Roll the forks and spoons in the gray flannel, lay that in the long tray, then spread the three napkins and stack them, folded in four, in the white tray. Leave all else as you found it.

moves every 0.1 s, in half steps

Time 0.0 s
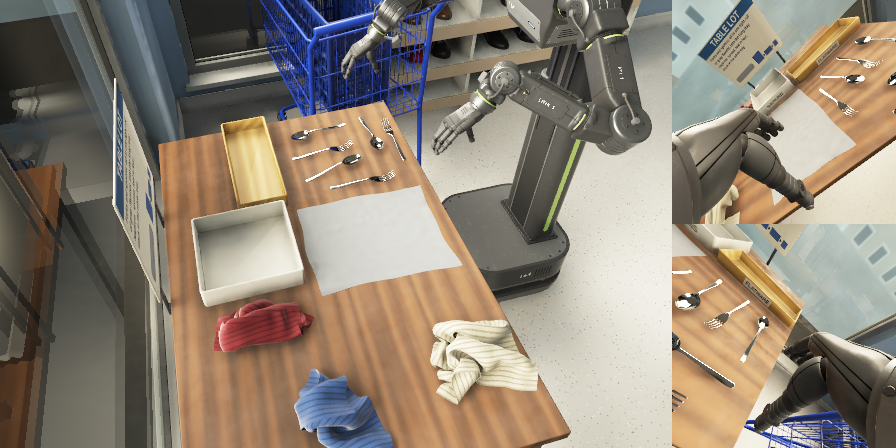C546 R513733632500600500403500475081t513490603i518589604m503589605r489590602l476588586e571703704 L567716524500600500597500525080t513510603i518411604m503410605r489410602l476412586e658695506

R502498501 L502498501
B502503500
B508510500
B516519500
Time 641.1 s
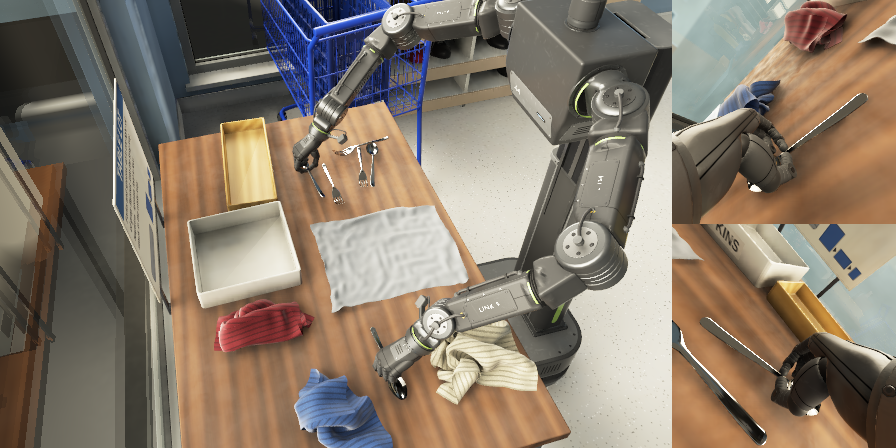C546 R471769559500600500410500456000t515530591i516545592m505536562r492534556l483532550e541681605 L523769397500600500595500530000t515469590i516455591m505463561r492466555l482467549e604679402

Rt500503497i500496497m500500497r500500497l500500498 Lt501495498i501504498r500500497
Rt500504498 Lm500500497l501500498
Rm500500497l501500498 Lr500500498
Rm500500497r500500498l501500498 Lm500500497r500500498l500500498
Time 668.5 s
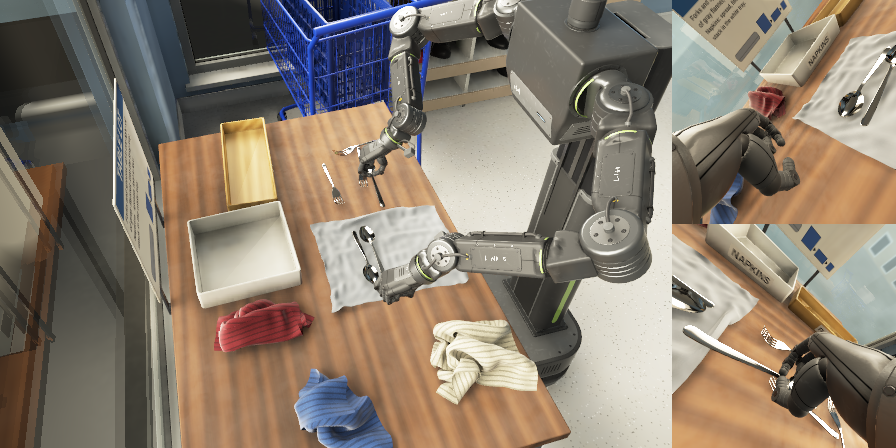C546 R517756537500600500400500493000t515531590i517544592m506537555r492535548l482534544e546687611 L526746429500600500600500491009t514476591i515445592m505463562r492466555l483467549e609668398

R498498417500492500500
R498498417499492502500
R498498415499492502500
R500498416497492501500e478512425
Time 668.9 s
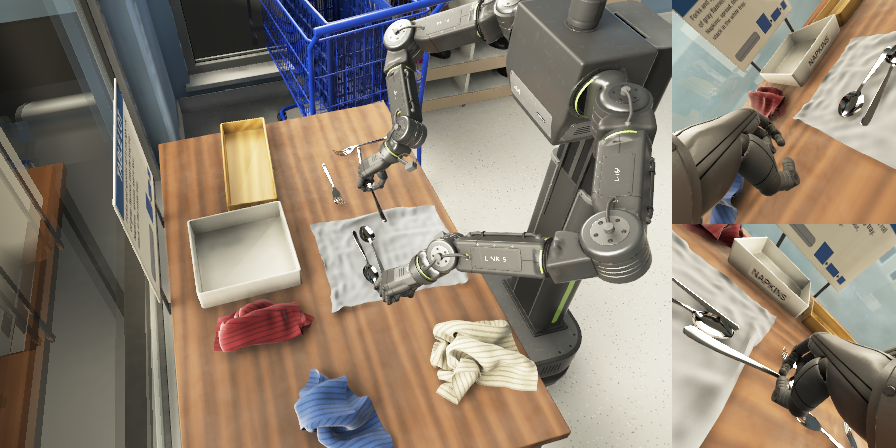C546 R516756523500600500401500488000t515531590i517544592m506537555r492535548l482534544e542690599 L526746429500600500600500491009t514476591i515445592m505463562r492466555l483467549e609667398

R502498417498492499500
R502498417
R502498418500494500500
R502498418500494500500
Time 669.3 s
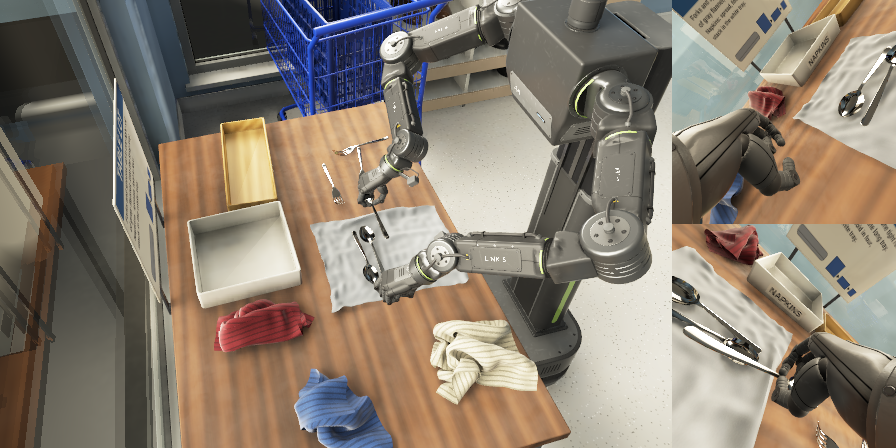C546 R516756509501600500401500485000t515531590i517544592m506537555r492535548l482534544e539692586 L526746429500600500600500491009t514476591i515445592m505463562r492466555l483467549e610668398

R502500418499492502500e494506422
R502498417497492501500
R500498418499492502500
R502502425
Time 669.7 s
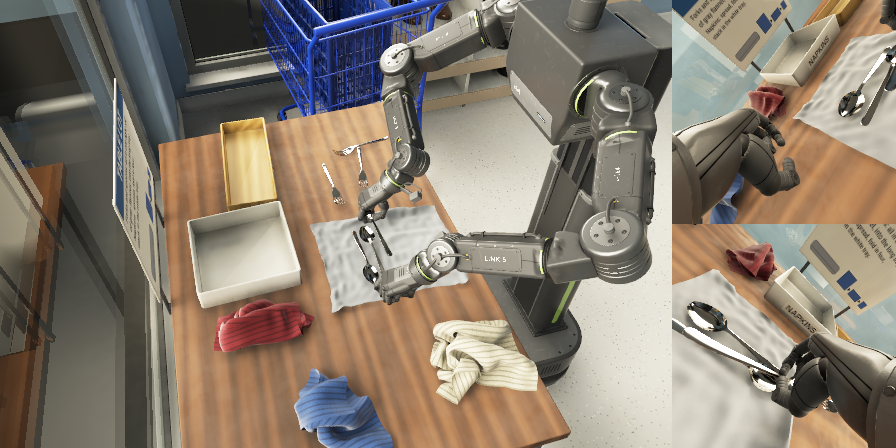C546 R516757494500600500402500480000t515531590i517544592m506537555r492535548l482534544e539693573 L526746429500600500600500491009t514476591i515445592m505463562r492466555l483467549e610667398

R500506435500496500500
R502516454498496499500
R502524473
R501530490
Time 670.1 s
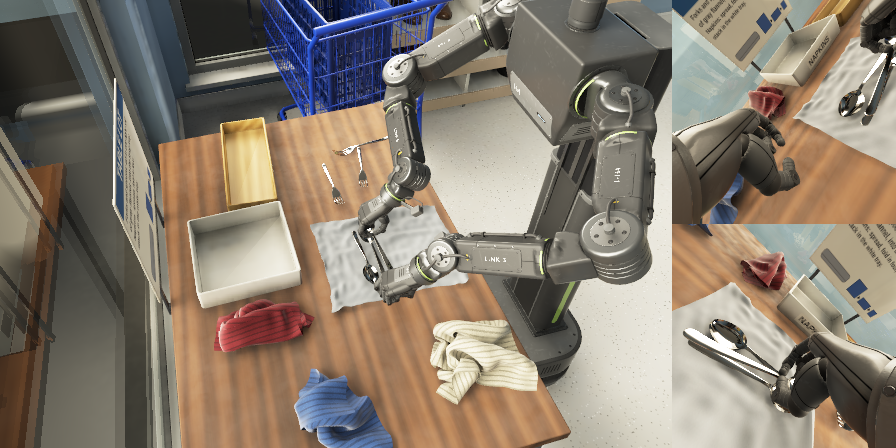C546 R516759485501600500403501478000t515531590i517544592m506537555r492535548l482534544e540695565 L526746429500600500600500491009t514476591i515445592m505463562r492466555l483467549e610667398

R501532498e508510488
R501530503499500502500
R501526503
R501520503
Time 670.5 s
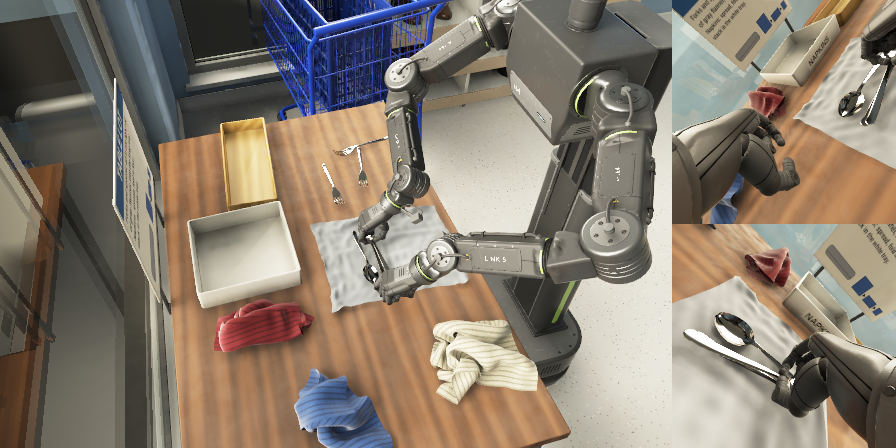C546 R516764485500600500403500478000t515531590i517544592m506537555r492535548l482534544e541697563 L526746429500600500600500491009t514476591i515445592m505463562r492466555l483467549e609667398

R501516503
R501510503t502504499i500496498
R501506503
hold
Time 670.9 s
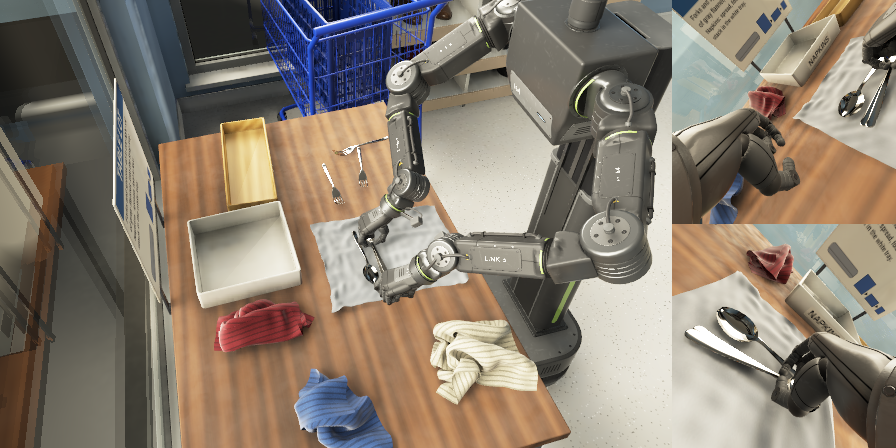C546 R516767485500600500403500478000t515531590i516544593m506537555r492535548l482534544e542698562 L526746429500600500600500491009t514476591i515445592m505463562r492466555l483467549e609667398

hold
R501500503
hold
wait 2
Rt501503498i501497498
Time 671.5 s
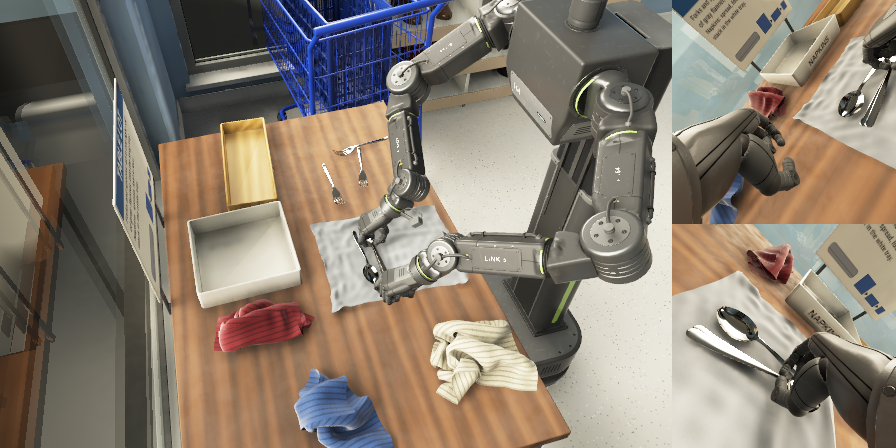C546 R516767485500600500403500478000t515530590i516544592m506537555r492535548l482534544e542698562 L526746429500600500600500491009t514476591i515445592m505463562r492466555l483467549e609667398

Rt500501499i500499499
Rt500499500i500501500
Rt500499500
Rt500498500i500503500
Rt500497500i499503500
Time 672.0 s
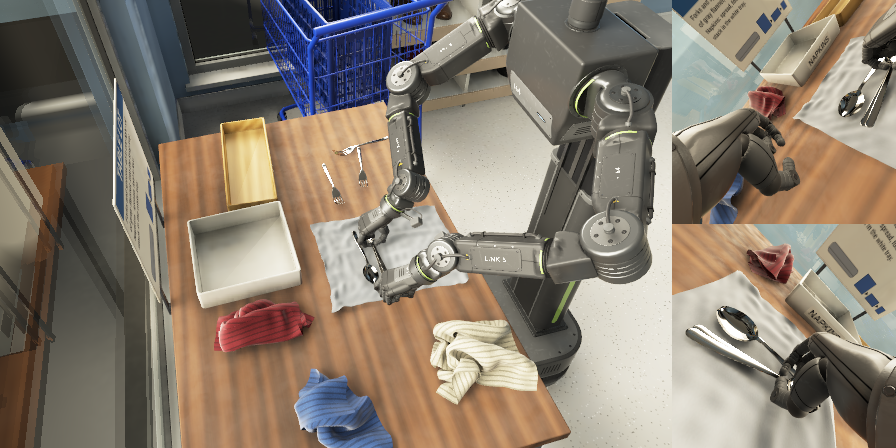C546 R516767485500600500403500478000t515529590i516546592m506537555r492535548l482534544e542698562 L526746429500600500600500491009t514476591i515445592m505463562r492466555l483467549e609667398

Rt500494500i499507500m500500501r500500501l500500501
Ri499508500m500499504r500498503l500500502
Rt499498501m500500505r500499505l500499502
Rm500500505l501498503
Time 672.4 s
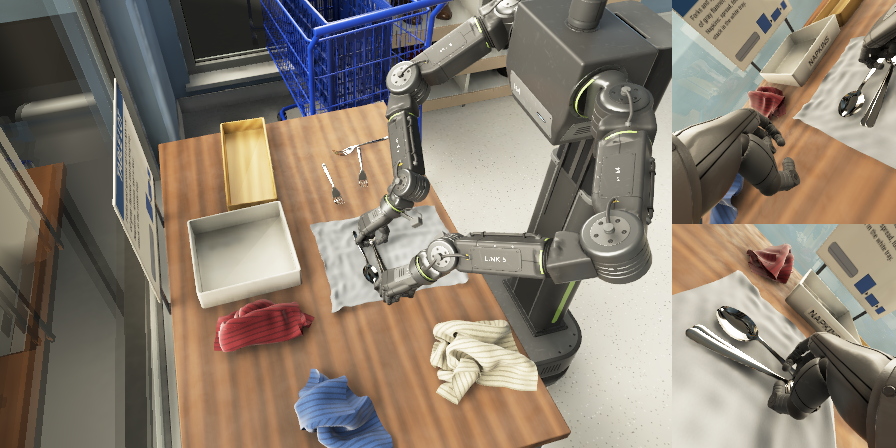C546 R516767485500600500403500478008t515524591i515554592m506537559r492534552l481534546e542698562 L526746429500600500600500491009t514476591i515445592m505463562r492466555l483467549e609667398

Rm500500504r500500503l501498503
hold
Rr500500502
Rl500500501
hold
hold
Rl500501501
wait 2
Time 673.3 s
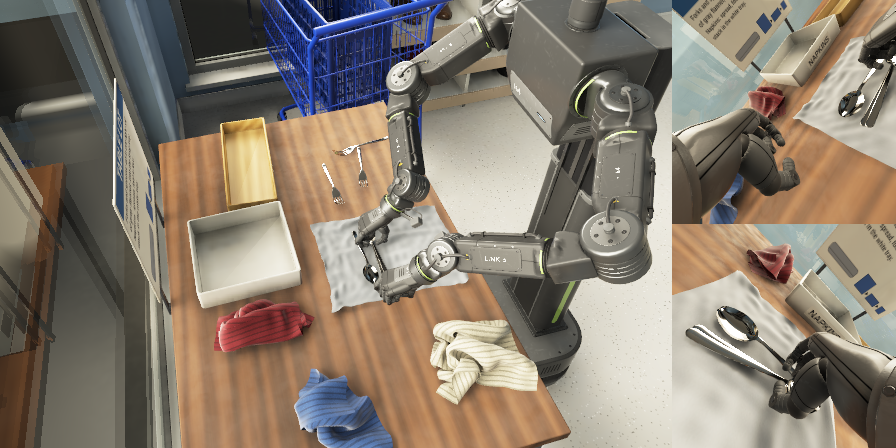C546 R516767485500600500403500478008t514525591i515554592m506537562r492534555l482533550e542698562 L526746429500600500600500491009t514476591i515445592m505463562r492466555l483467549e609667398

hold
R503494503
R503488503
R501478504
R501470504
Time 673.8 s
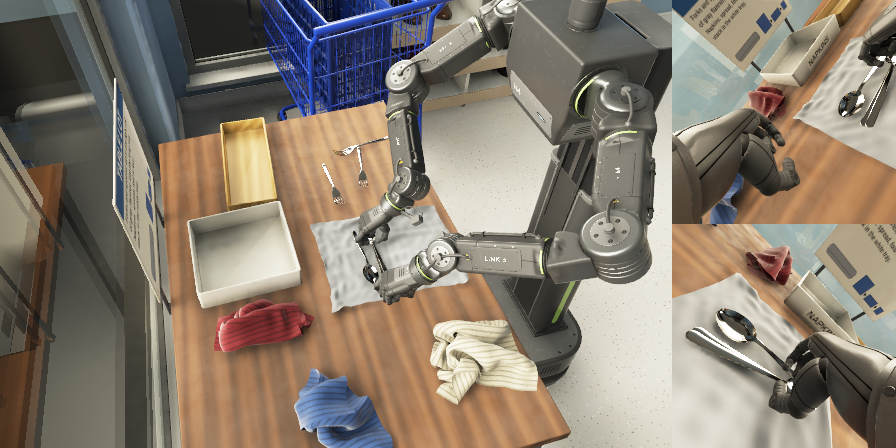C546 R516765485500600500403500478008t514525591i515554592m506537562r492534555l482533550e542698563 L526746429500600500600500491009t514476591i515445592m505463562r492466555l483467549e609667398

R501462504
R499460508
R492466525e484478524
R481474546
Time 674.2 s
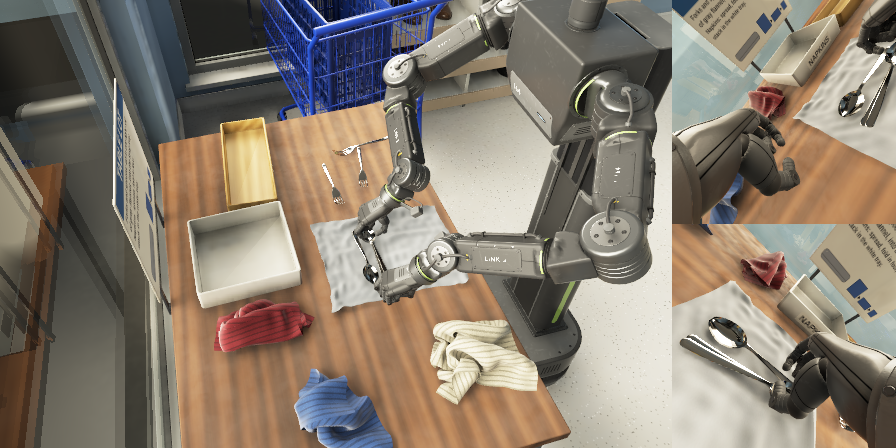C546 R515759487500600500403500478008t514525591i515554592m506537562r492534555l482533550e540695565 L526746429500600500600500491009t514476591i515445592m505463562r492466555l483467549e609667398

R467484575500498500500
R457494599500496500500
R450498614500496500500e494476601
R448500620500496500500e499472605
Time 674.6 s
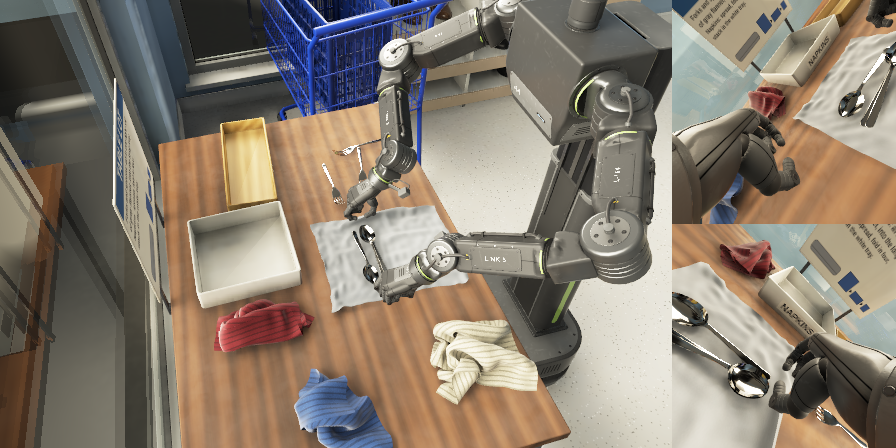C546 R508758502500600500403500476008t514525591i515554592m506537562r492534555l482533550e538692579 L526746429500600500600500491009t514476591i515445592m505463562r492466555l483467549e610668398

R447502622e505470601
R447504622501496498500e510472598
R447502622e516472594
R447502622500496500500e518470586
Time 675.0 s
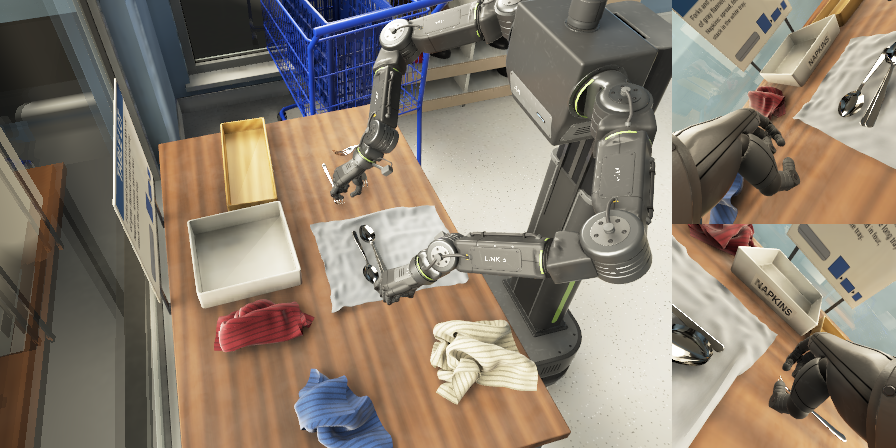C546 R499759522501600500403500474008t514525591i515554592m506537562r492534555l482533550e539687596 L526746429500600500600500491009t514476591i515445592m505463562r492466555l483467549e610668398

R449500618500496500500 L501498503
R453502611
R462502591500498500500
R472500567
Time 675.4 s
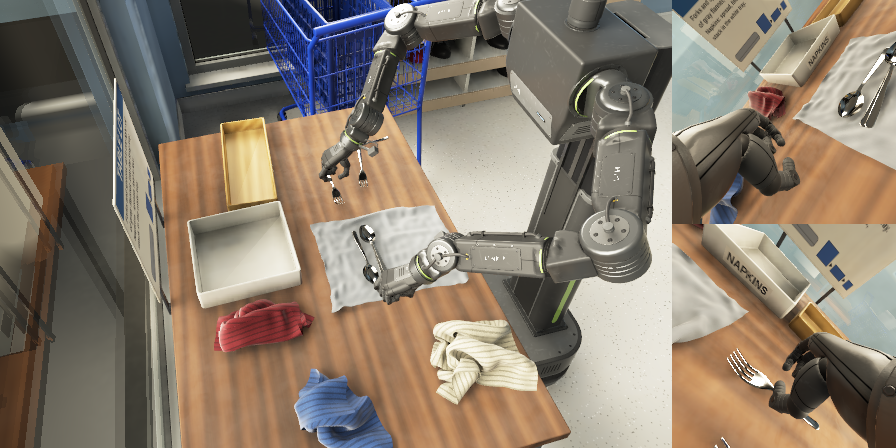C546 R491759540500600500404500472008t514525591i515554592m506537562r492534555l482533550e543683608 L526746430500600500600500491009t514476591i515445592m505463562r492466555l483467549e609667398

R486498537
hold
hold
R502500501
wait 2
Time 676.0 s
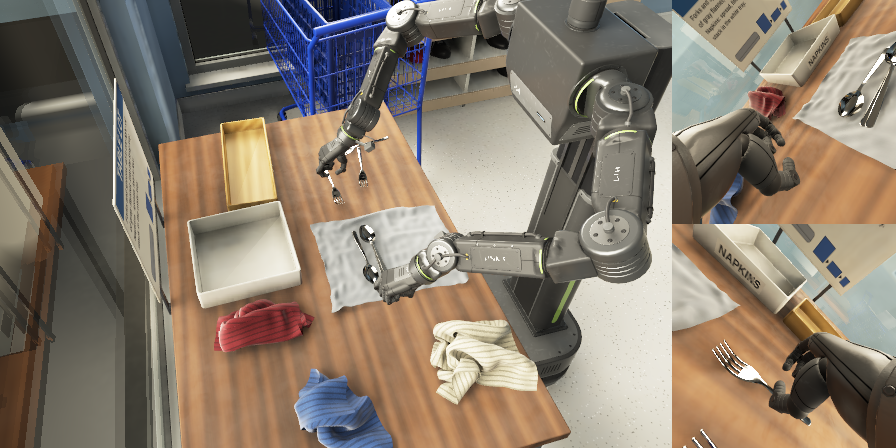C546 R490759543500600500404500472008t514525591i515554592m506537562r492534555l482533550e544682611 L526746429500600500600500491009t514476591i515445592m505463562r492466555l483467549e609667398

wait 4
R502504501
R502510501
R502522501
R501530503
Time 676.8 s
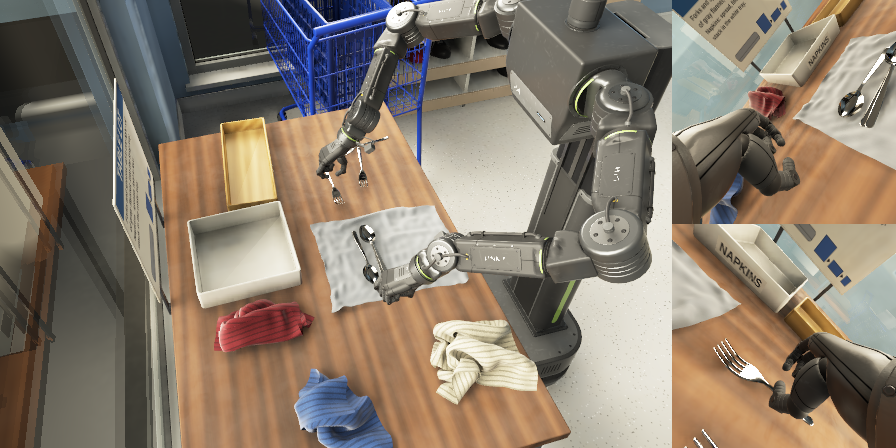C546 R490761543500600500404500472008t514525591i515554592m506537562r492534555l482533550e544683610 L526746430500600500600500491009t514476591i515445592m505463562r492466555l483467549e609667398

R503534503
R503532503
R504528501
R502522501e496508488
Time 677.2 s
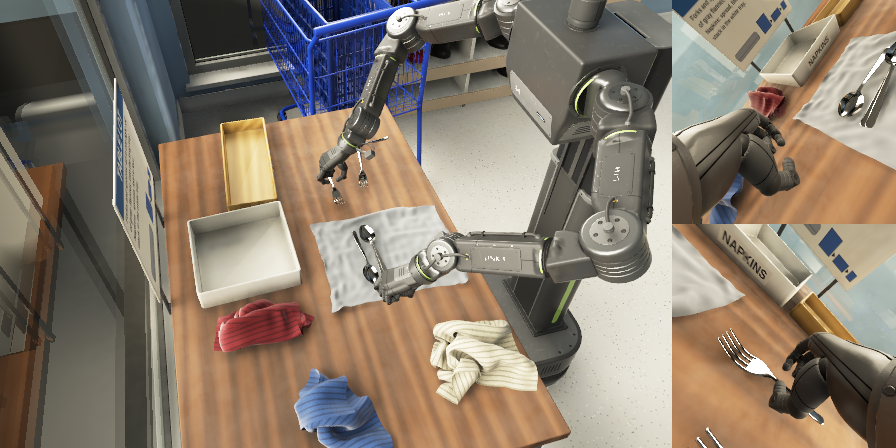C546 R490766543500600500404500472008t514525591i515554592m506537562r492534555l482533550e545686608 L526746430500600500600500491009t514476591i515445592m505463562r492466555l483467549e609667398

R501520503
R501518503
R502514501
R502510501
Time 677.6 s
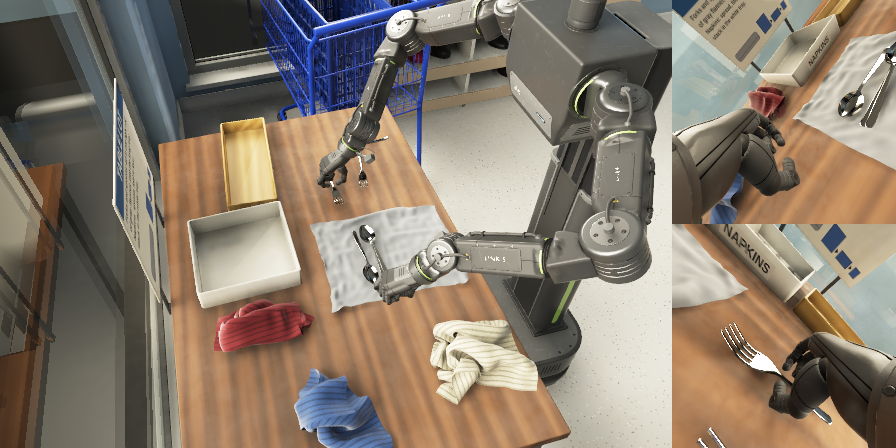C546 R490770543500600500404500472008t514525591i515554592m506537562r492534555l482533550e545687607 L526746430500600500600500491009t514476591i515445592m505463562r492466555l483467549e610668398

hold
hold
hold
Rt500502500i500497500
Rt500504500i500494500
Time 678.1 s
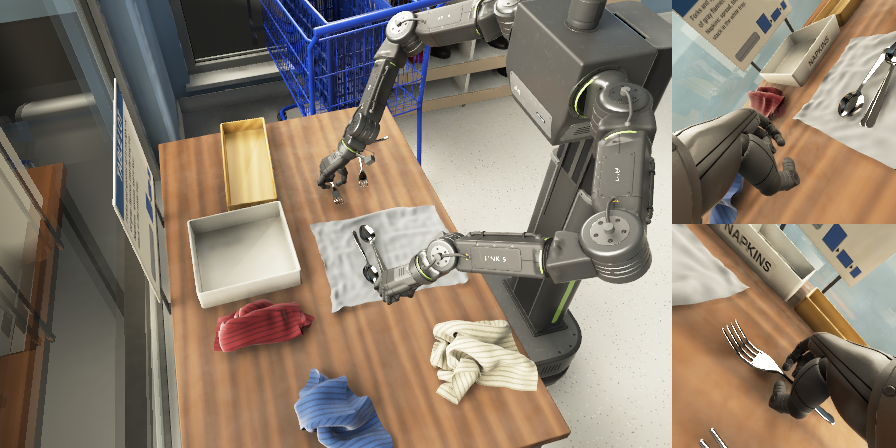C546 R490770543500600500404500472007t514525591i515554592m506537562r492534555l482533550e545687607 L526746429500600500600500491009t514476591i515445592m505463562r492466555l483467549e610668398

hold
Ri501494499
Rt500502499i501494499
Rt500503499i501495499
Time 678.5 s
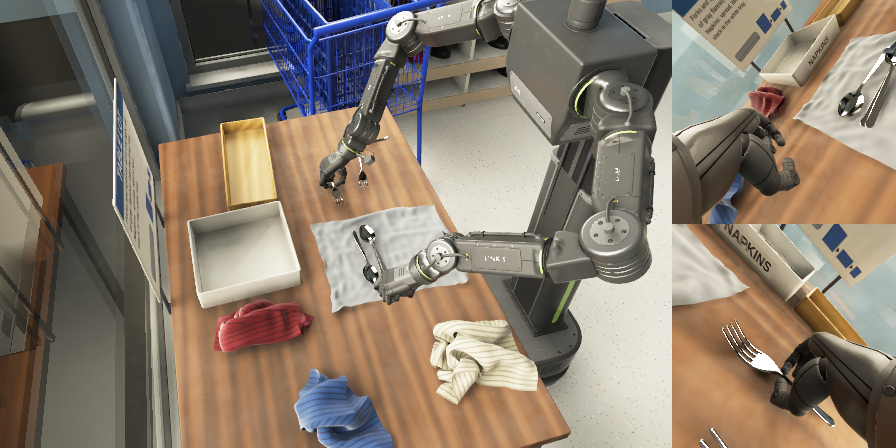C546 R490770543500600500404500472000t514529591i516547592m506537562r492534555l482533550e545687607 L526746430500600500600500491009t514476591i515445592m505463562r492466555l483467549e610668398

Rt500501500i500499500
Rt500501499i500498499
Rt501503498i501497498m500500497r500500498l500500498
Rl501500498
Rt501504498i501495498r500500497
Rm500500497l501501498
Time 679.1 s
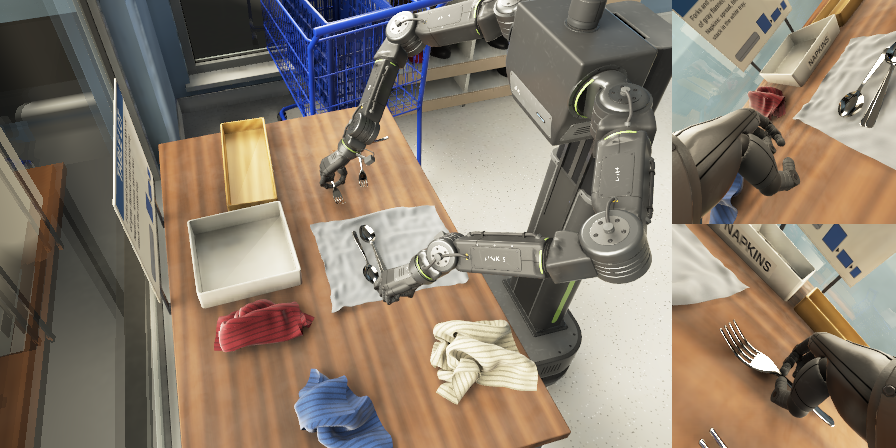C546 R490770543500600500404500472000t515530590i516545591m506537559r492534553l482533548e545687607 L526746430500600500600500491009t514476591i515445592m505463562r492466555l483467549e610668398

Rr500500498l500500498
Rm500500497r500500498l500500498
Rm500500497r500500498l500500498
hold
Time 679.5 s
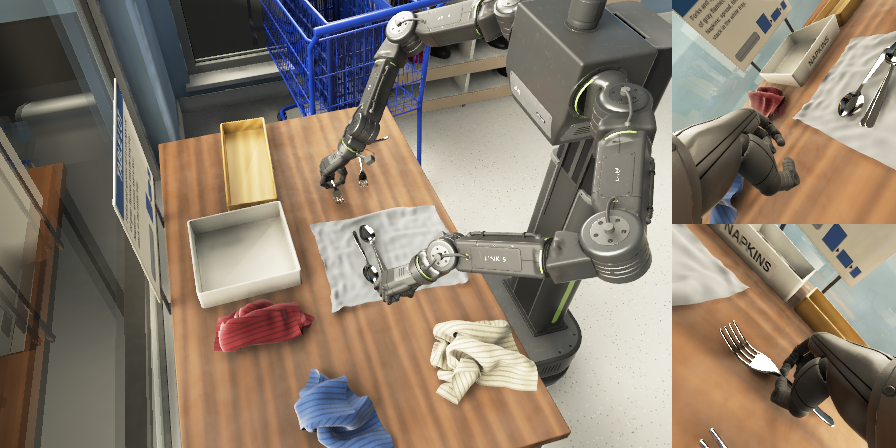C546 R490770543500600500404500472000t515530590i516544592m506537556r492534551l482533545e545687607 L526746430500600500600500491009t514476591i515445592m505463562r492466555l483467549e610668398

hold
R502496501m500501499r500501499l500501499
R502494501
R502488501
R502484501
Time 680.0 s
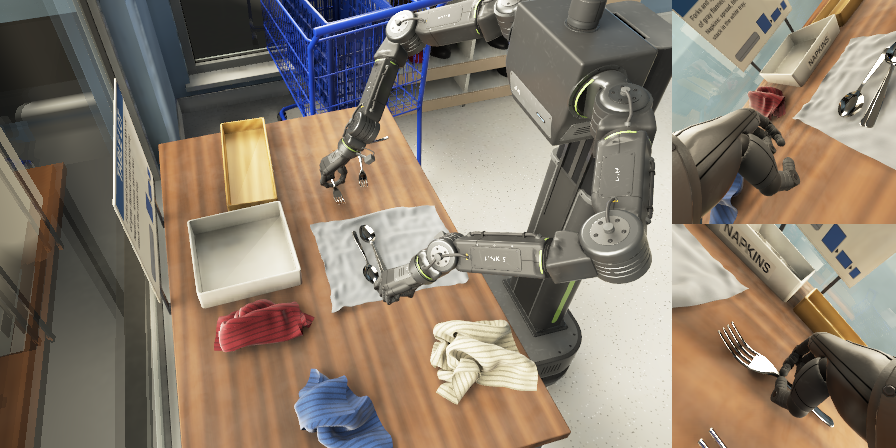C546 R490769543500600500404500472000t515530590i516544592m506538554r492535549l482534544e545687607 L526746430500600500600500491009t514476591i515445592m505463562r492466555l483467549e610668398

R502480501t500504499r500501499
R502478501
R501476503
R501476503
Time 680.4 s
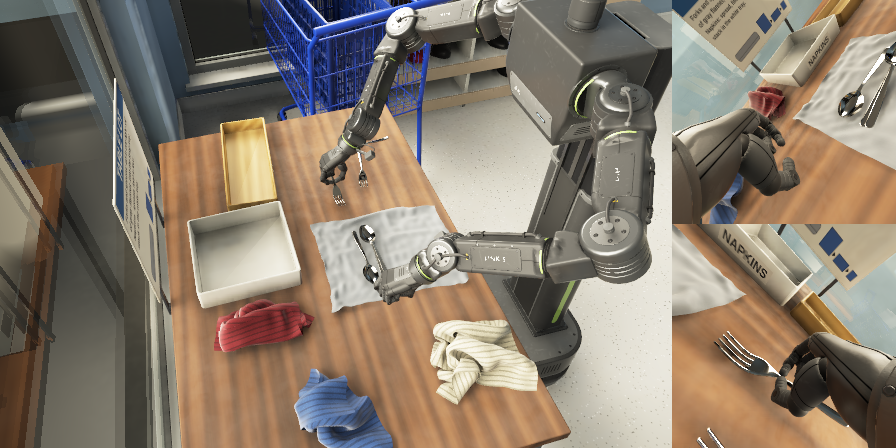C546 R490766543500600500404500472000t515530591i516544592m506538554r492535548l482534544e545686608 L526746430500600500600500491009t514476591i515445592m505463562r492466555l483467549e610668398

R501476503
R502476501
R502476501
R502476501
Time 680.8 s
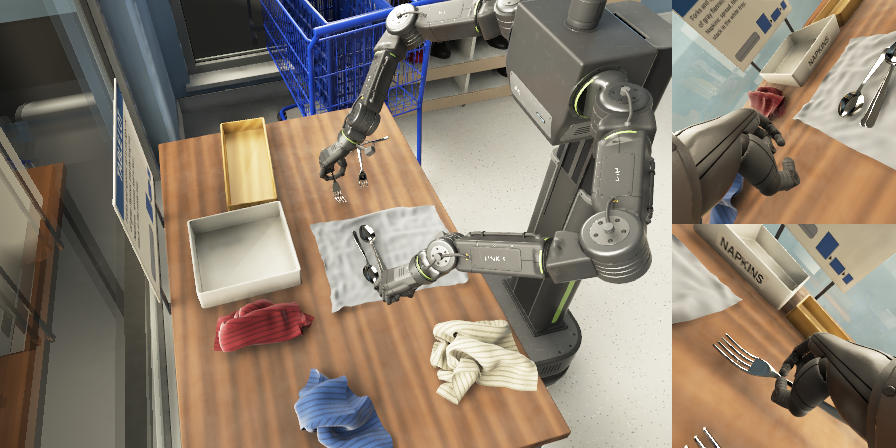C546 R490762543500600500404500472000t515530591i516544592m506538554r492536548l482534544e545684610 L526746430500600500600500491009t514476591i515445592m505463562r492466555l483467549e610668398

R502476501
R502478501
R502482501
R502488501
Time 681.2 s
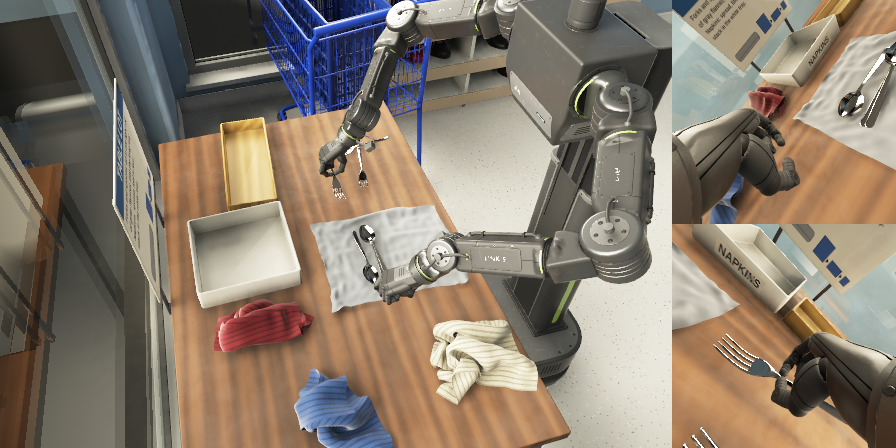C546 R490759543500600500404500472000t515530591i516544592m506538554r492536548l482534544e545682611 L526746430500600500600500491009t514476591i515445592m505463562r492466555l483467549e610668398

hold
hold
hold
R505496491498500499500
R509494480
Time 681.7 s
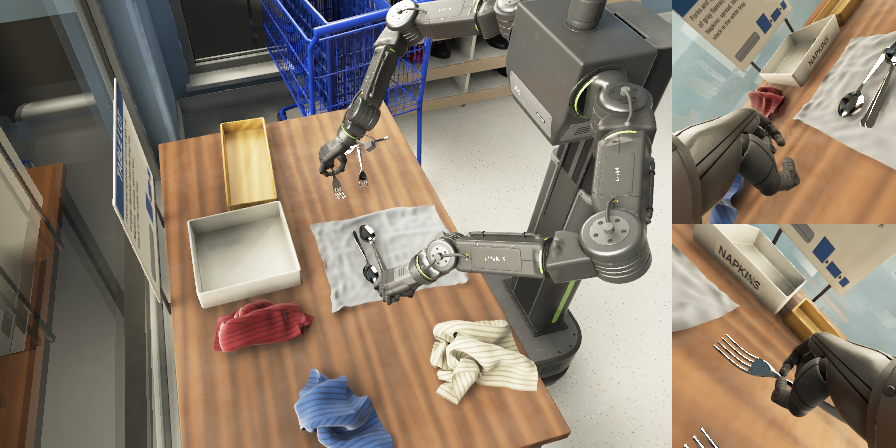C546 R490758543500600499404500472000t515530591i516544592m506538554r492536548l482534544e544682611 L526746430500600500600500491009t514476591i515445592m505463562r492466555l483467549e610668398

R516492459494502498500e489502477
R519490441492502498500e485506468
R524488428490502499500e483510461
R526488420490502499500e485514457
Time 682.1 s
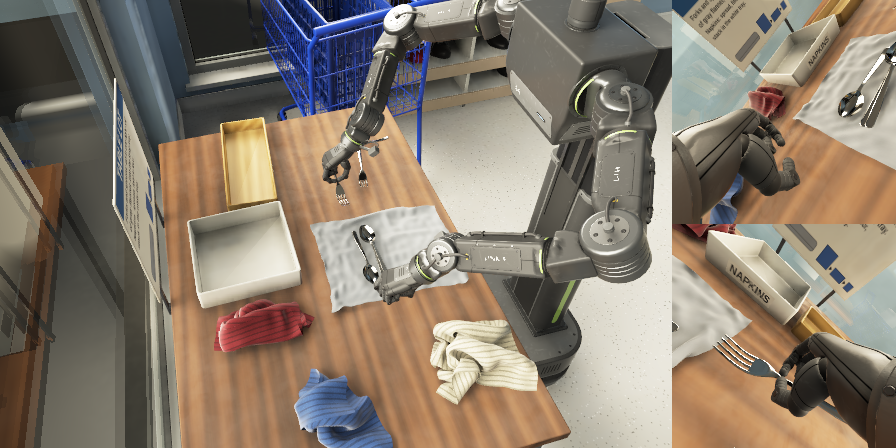C546 R493757533501600495404500473000t515530591i516544592m506538554r492536548l482534544e543683607 L526746429500600500600500491009t514476591i515445592m505463562r492466555l483467549e609667398

R529488419490502499500e484516453
R529488417491502497500
R529492417491502497500
R527494418492502498500
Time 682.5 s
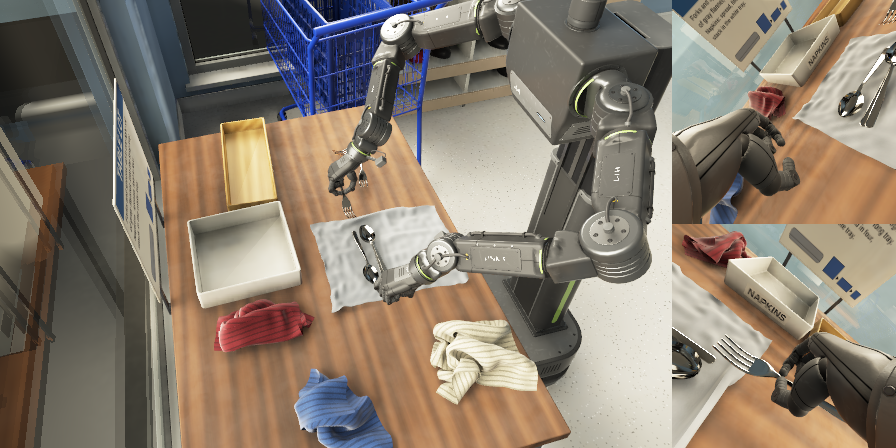C546 R498756519503599490403500474000t515530591i516544592m506538554r492536548l482534544e540685599 L526746429500600500600500491009t514476591i515445592m505463562r492466555l483467549e609667398

R526498420492502498500
R526498420
R528500421494500500500e490516436
R528500421
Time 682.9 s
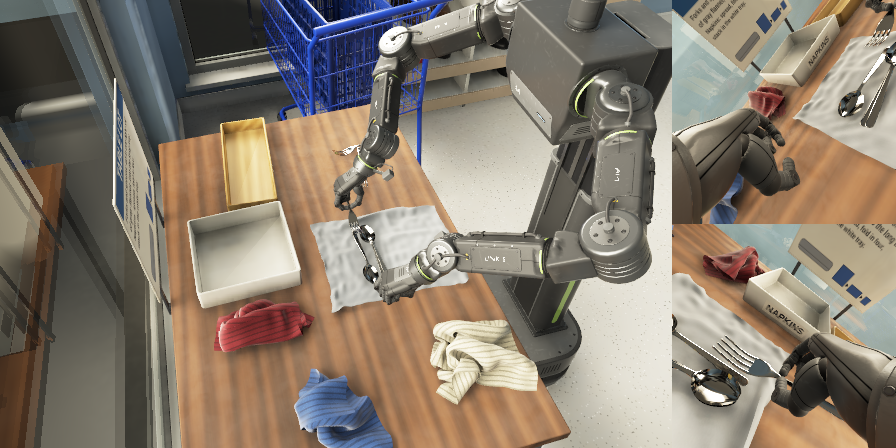C546 R502756505504599487403500475000t515530591i516544592m506538554r492536548l482534544e539689589 L526746429500600500600500491009t514476591i515445592m505463562r492466555l483467549e609667398

R526500422494500500500
R526500420
R526500422494502498500
R528500421
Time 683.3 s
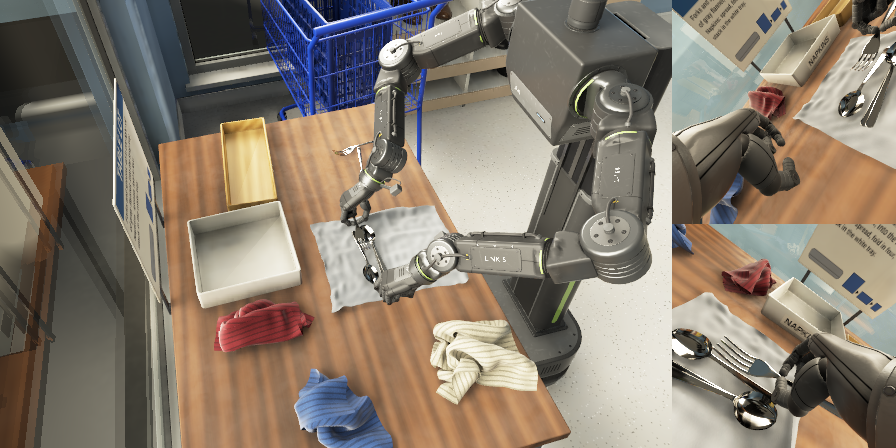C546 R505756493504599485403500475000t515530591i516544592m506538554r492536548l482534544e538692578 L526746429500600500600500491009t514476591i515445592m505463562r492466555l483467549e610668398

R526498422494502498500e505510428
R525500424e507508429
R522504434496500501500e509508435
R520512446
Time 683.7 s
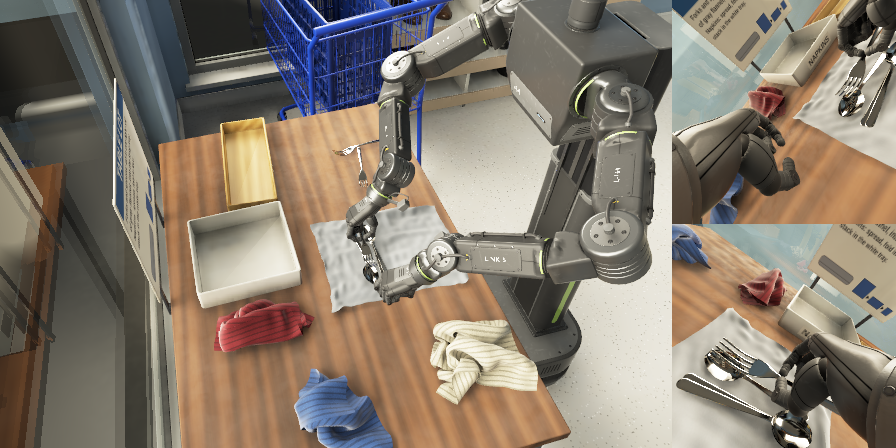C546 R509757478505598482403501476000t514530591i516544592m506538554r492536548l482534544e539694567 L526746429500600500600500491009t514476591i515445592m505463562r492466555l483467549e610668398

R514520465
R510528482
R506532496498500499500
R502534501
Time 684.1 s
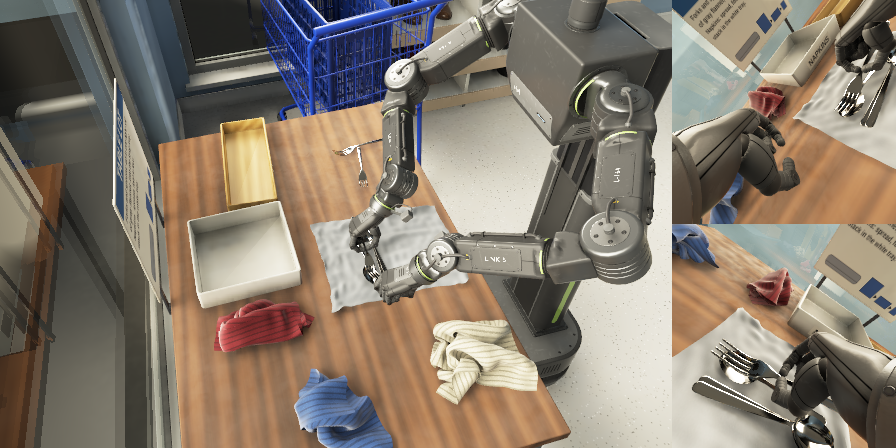C546 R511761475505598482403500476000t514530591i516544592m506538554r492536548l482534544e541696562 L526746429500600500600500491009t514476591i515445592m505463562r492466555l483467549e609668398

R501530503
R501526503
R501520503
R501516503
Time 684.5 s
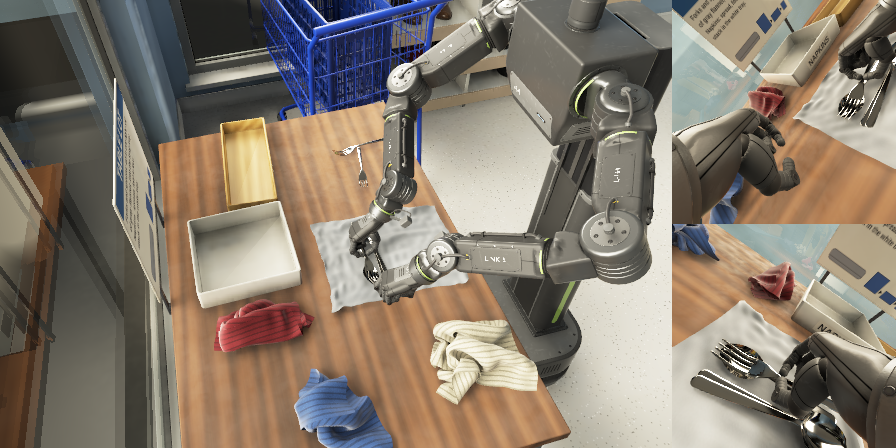C546 R511766475505598481403501476000t514530591i516544592m506538554r492536548l482534544e543699561 L526746429500600500600500491009t514476591i515445592m505463562r492466555l483467549e609668398

R501512503
Rt502505498i501496498
R501504503
R501500503
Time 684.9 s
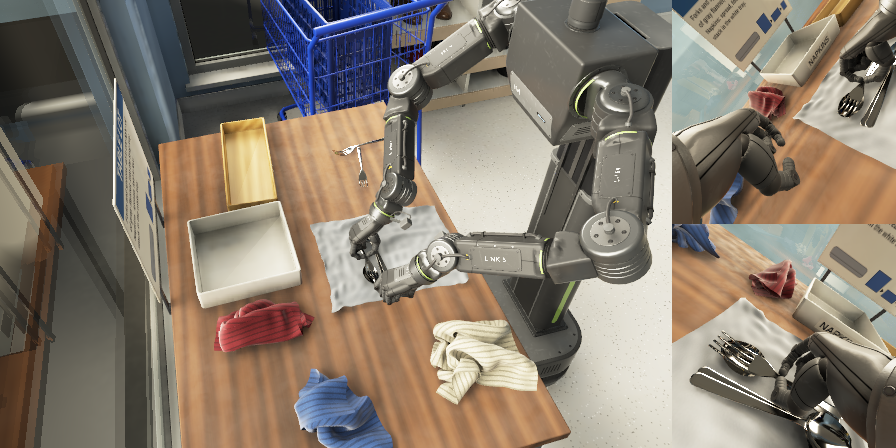C546 R511767475505598481403500476000t515530591i517543591m506538554r492536548l482534544e543700560 L526746429500600500600500491009t514476591i515445592m505463562r492466555l483467549e609668398

hold
hold
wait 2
R501498504
hold
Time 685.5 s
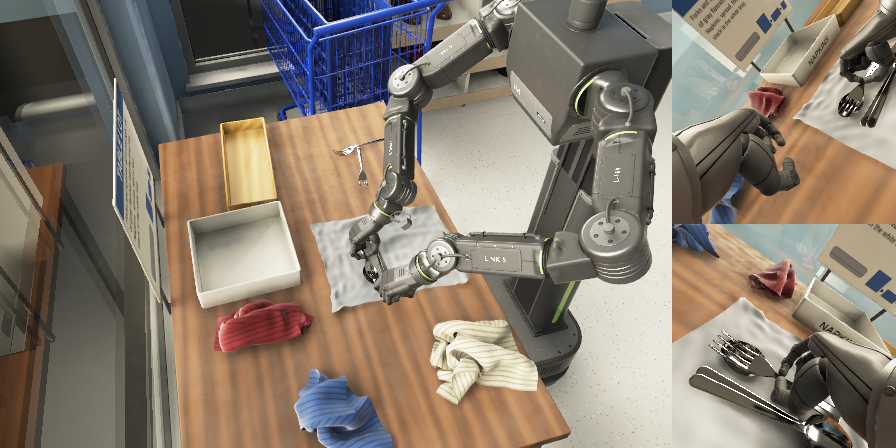C546 R511767475505598481403500476000t515530591i517543591m506538554r492536548l482534544e543700560 L526746429500600500600500491009t514476591i515445592m505463562r492466555l483467549e609668398

hold
hold
hold
Rt500502499i499498499
Rt500499500i500501500
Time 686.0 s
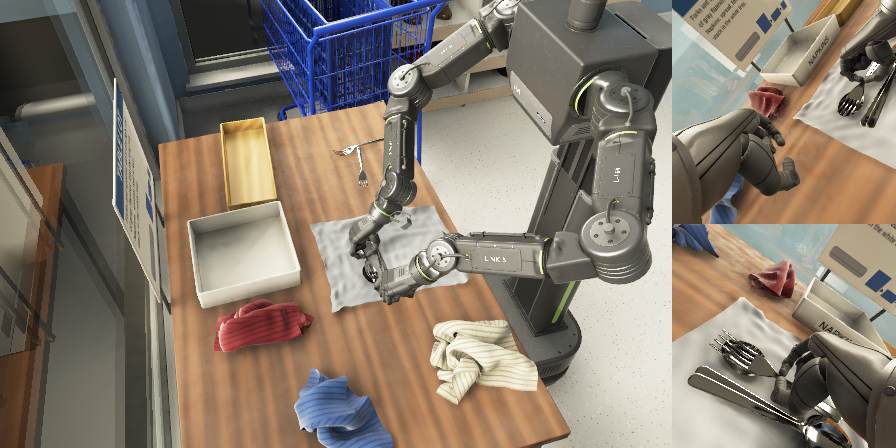C546 R511767475505598481403500476000t515530591i517543591m506538554r492536548l482534544e543700560 L526746429500600500600500491009t514476591i515445592m505463562r492466555l483467549e609668398

hold
Rt500498500i501502500
Rt500497500i500503500
Rt500496500i500504500
